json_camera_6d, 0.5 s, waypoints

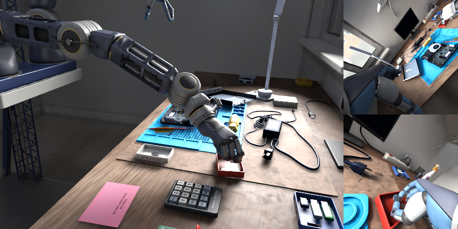R 145 116 690, 29 93 21, 47 5 -88, 7, tips 14 25 90, 15 52 92, 6 37 54, -9 36 47. L -55 -384 1143, -3 94 35, -96 -12 25, 81, tips 13 10 103, 18 -89 104, 3 -89 105, -11 -90 102. Camera 362, 2 -94 -35
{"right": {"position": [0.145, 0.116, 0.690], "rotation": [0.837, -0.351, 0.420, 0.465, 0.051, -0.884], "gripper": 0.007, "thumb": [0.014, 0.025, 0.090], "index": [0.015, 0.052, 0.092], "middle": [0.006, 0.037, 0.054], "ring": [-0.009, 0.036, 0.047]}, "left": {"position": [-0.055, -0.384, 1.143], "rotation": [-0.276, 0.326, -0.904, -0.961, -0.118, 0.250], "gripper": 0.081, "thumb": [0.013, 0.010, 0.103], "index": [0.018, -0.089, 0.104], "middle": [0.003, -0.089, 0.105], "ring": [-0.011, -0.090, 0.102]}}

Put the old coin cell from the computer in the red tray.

{"right": {"position": [0.145, 0.127, 0.694], "rotation": [0.837, -0.352, 0.419, 0.464, 0.050, -0.884], "gripper": 0.008, "thumb": [0.014, 0.023, 0.091], "index": [0.015, 0.054, 0.092], "middle": [0.006, 0.038, 0.054], "ring": [-0.009, 0.036, 0.047]}, "left": {"position": [-0.055, -0.384, 1.142], "rotation": [-0.276, 0.326, -0.904, -0.961, -0.117, 0.251], "gripper": 0.081, "thumb": [0.013, 0.010, 0.103], "index": [0.018, -0.089, 0.104], "middle": [0.003, -0.089, 0.105], "ring": [-0.011, -0.090, 0.102]}}
